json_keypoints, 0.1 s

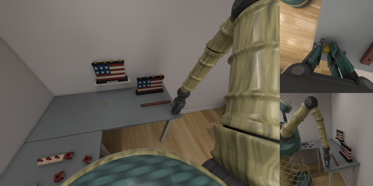R 542 -424 31, -1 0 -100, 100 -3 -1, 18. Base. Head -12 44. Camera 132 -18 726, 71 -15 -69, -20 -98 0
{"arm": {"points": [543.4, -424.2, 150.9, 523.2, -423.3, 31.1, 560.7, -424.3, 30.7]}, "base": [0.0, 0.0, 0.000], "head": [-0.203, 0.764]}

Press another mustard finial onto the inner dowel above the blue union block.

{"arm": {"points": [557.1, -416.7, 176.1, 545.5, -416.0, 56.2, 565.8, -416.5, 55.9]}, "base": [-0.1, 0.0, 0.000]}
